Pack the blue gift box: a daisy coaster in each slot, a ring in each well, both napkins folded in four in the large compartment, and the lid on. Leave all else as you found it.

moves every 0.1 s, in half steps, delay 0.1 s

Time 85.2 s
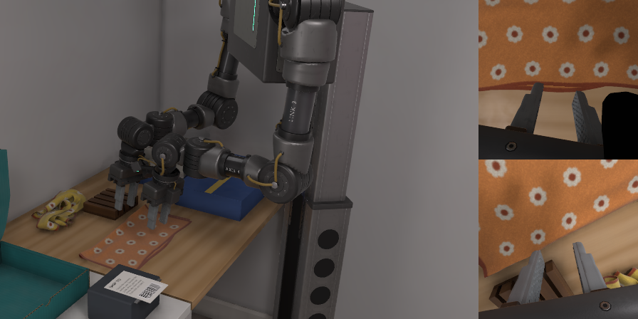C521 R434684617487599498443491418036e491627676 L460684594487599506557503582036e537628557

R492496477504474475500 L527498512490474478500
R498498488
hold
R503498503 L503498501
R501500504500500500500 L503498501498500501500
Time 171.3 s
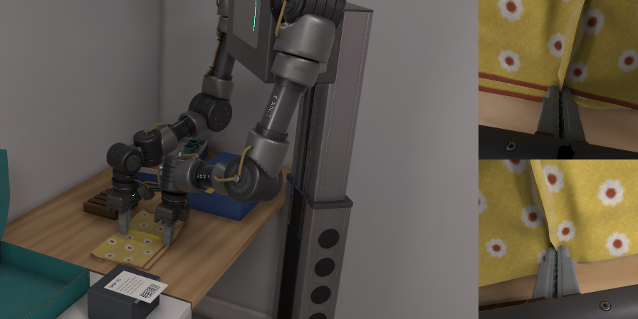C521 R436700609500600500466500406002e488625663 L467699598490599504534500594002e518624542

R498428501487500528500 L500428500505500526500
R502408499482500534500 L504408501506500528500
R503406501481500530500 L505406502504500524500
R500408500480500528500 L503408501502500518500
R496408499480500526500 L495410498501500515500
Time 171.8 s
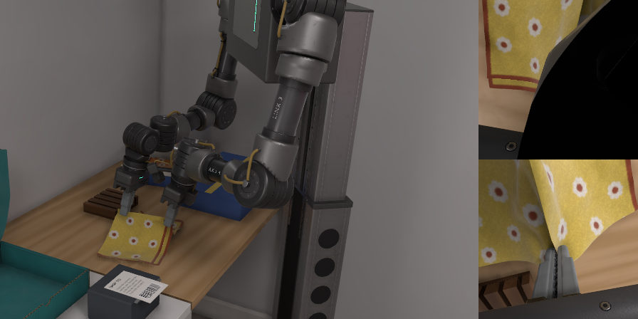C521 R436683609479597490468484407002e492627678 L467683598473596507534502594002e523624533

R485408493480500528500 L485410493499500515500
R471410489478504529500 L471412483496500518500
R448424480477510525500 L444424469492506520500
R429438472478514521500e436478504 L420438454485512518500
R415452464479516518500e452484483 L405452446483514517500
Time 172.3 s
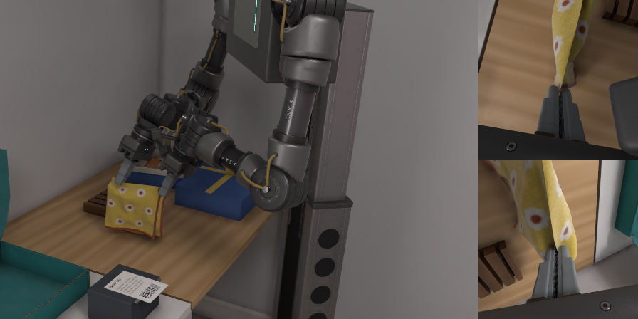C521 R430661607456586475472460413002e476622694 L461661595459591507534509593002e531626538

R413458463479516518500e454484478 L400458444483514517500
R409460464478516516500e455486475 L399460442483514519500
R410460466480516515500e462486469 L400460444484514516500
R410460466481516517500e458482464 L400460446482514515500
R412462465484518520500e454478461 L401460448481514511500
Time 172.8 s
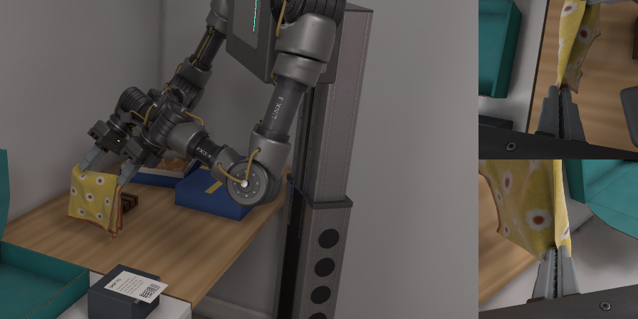C521 R408650598441573467467441426002e466619688 L436650581446584500543528586002e516623534

R412462465486518522500 L400460444476514510500
R419462467488516519500 L409464451479514507500
R447474481492510513500 L441476466485508505500
hold
hold
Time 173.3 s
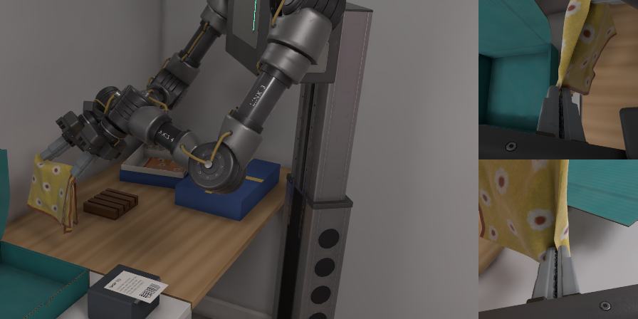C521 R388641590426559468469428438002e456614678 L413641569440579492549545574002e498613526

hold
R501500502 L503500501
hold
hold
hold
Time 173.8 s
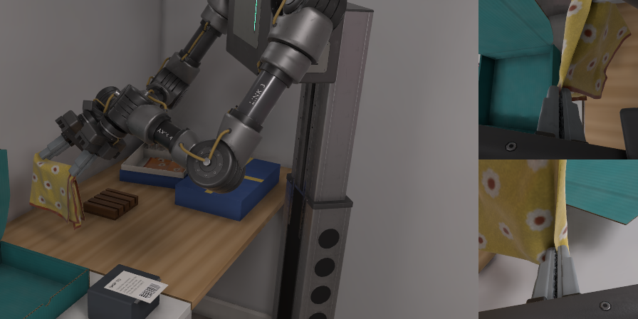C521 R388641590425559468469428438002e455614678 L413641569439579492549546574002e498612525

hold
hold
hold
hold
hold
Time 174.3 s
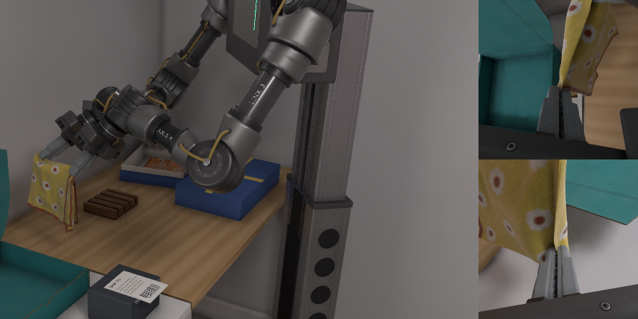C521 R388641590425559468469428438002e455614678 L413641569439579492549546574002e498612525

hold
hold
hold
hold
hold
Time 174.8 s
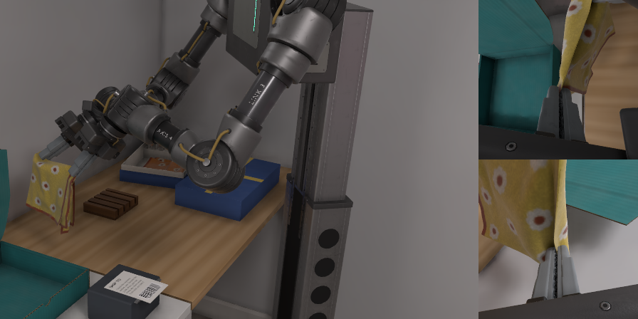C521 R388641590426559468469428438002e455614678 L413641569439579492549546574002e498612525

hold
hold
hold
hold
hold
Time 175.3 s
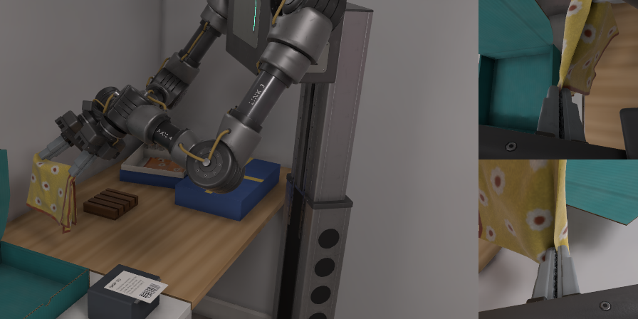C521 R388641590426559468469428438002e455614678 L413641569439579492549545574002e498612525

hold
hold
hold
hold
hold
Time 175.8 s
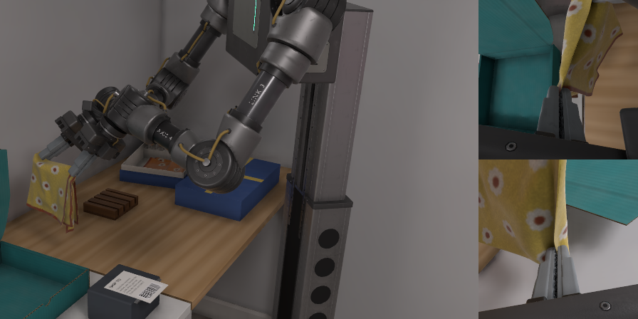C521 R388641590426559468469428438002e455614678 L413641569439579492549546574002e498612525

hold
hold
B500500498
B500500492
B500500482
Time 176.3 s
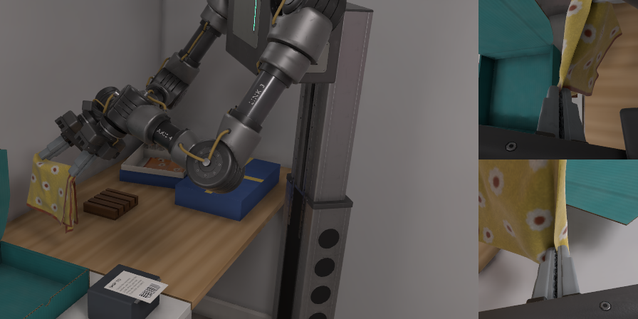C521 R388641590425559469469428438002e456614678 L413641569439579492549545574002e497612525

B500500472
R498500505 B500500463
L499498504 B500500455
R499500504 B500500448
B500500441
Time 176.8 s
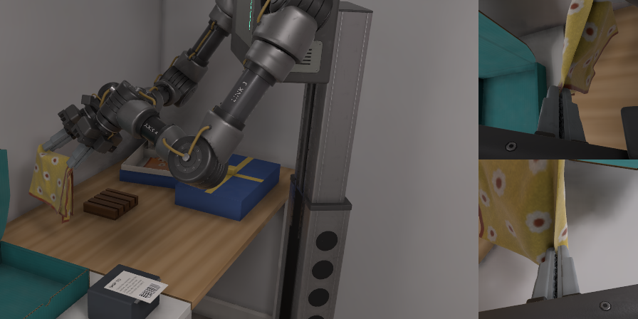C521 R385641608422559477462428442002e462614688 L407641584439579499557545568002e487612531

B500500434
B500500429
L501500502 B500500425
B500500422
R501500502 B500500421
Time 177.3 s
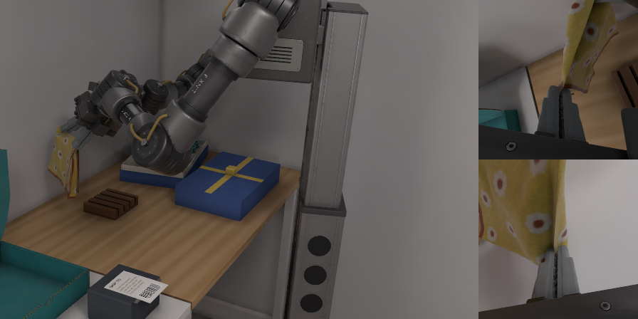C521 R387641648419559498449428454002e482614705 L402641619440579514573546552002e465612548

L502500499500502500500 B500500420
B500500420
L502498499 B500500421
B500500423
B500500427
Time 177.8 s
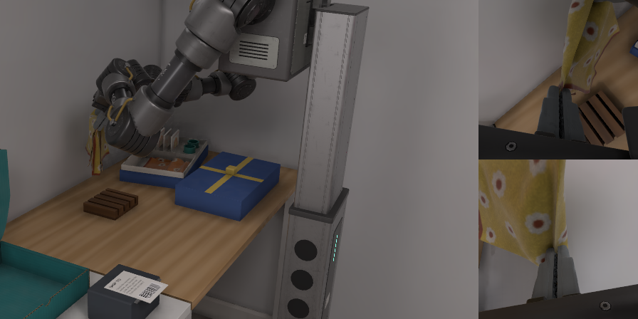C521 R402641693422559522437428471002e509614719 L408641661448579532585546527002e446612573

B500500431
R500498500 B500500437
B500500444
B500500451
R499500498 L499500498 B500500459
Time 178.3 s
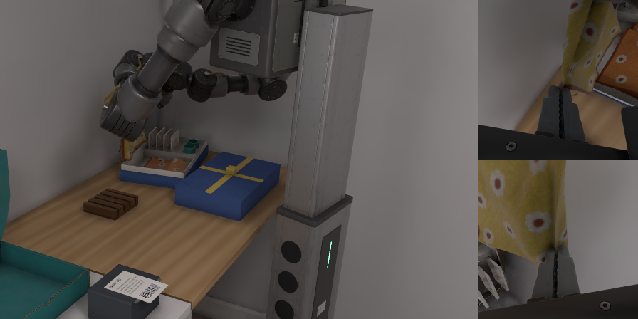C521 R424641726430559541432428488002e535614724 L422641693457579544589546504002e437612599

L499500496 B500500467
B500500476
R497500499 B500500486
R497500497 L499500496500498500500
hold
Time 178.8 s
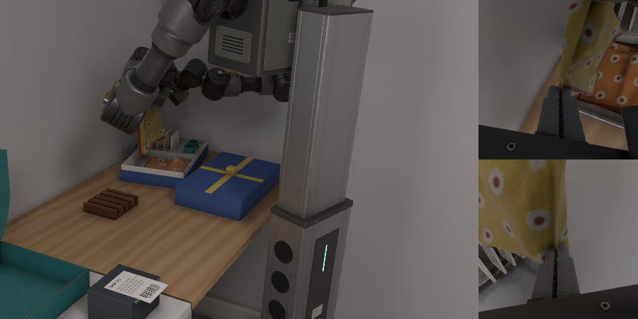C521 R436641738435559548431428495002e546614724 L430641706462579548589546494002e435612610

hold
hold
hold
hold
hold
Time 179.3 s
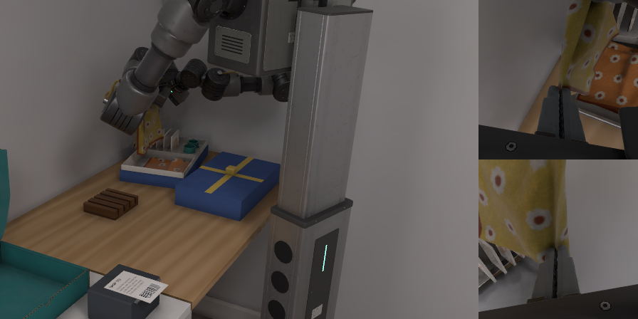C521 R436641737435559548431428495002e546614723 L430641705462579548589545495002e435612610

hold
R498502501 L498504501
R491520505491502499500 L491520505502502493500
R483540512484502497500 L481540511502502489500
R479554514483500493500 L476552515498502488500
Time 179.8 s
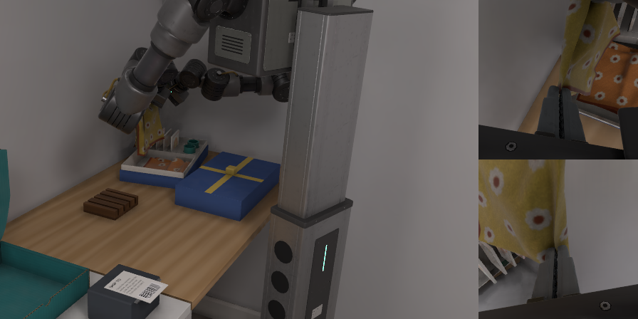C521 R435642738435560548431428497002e545614722 L430643706463579548590544495002e433611609

R479556514488500489500 L474556516490504491500
R482558515490502489500 L476556515488504491500
R488552515490502489500 L483552512488504491500
R512544504492500490500 L510544505490502491500
R536536494495500491500 L537536496495502491500
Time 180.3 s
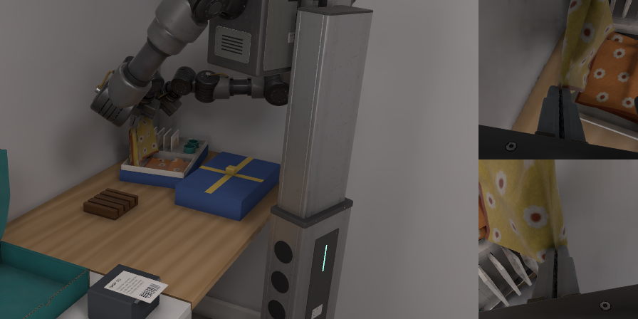C521 R430656742441570541425434506002e540615716 L424656709472585544593536490002e429608613

R552532490497500492500 L552530490495502493500
R554530490495500491500 L554530490495502493500
R554540490490500484500 L554538490493502492500
R552550490484500478500 L554550490490502489500
R552556490481500475500 L551556488487502488500
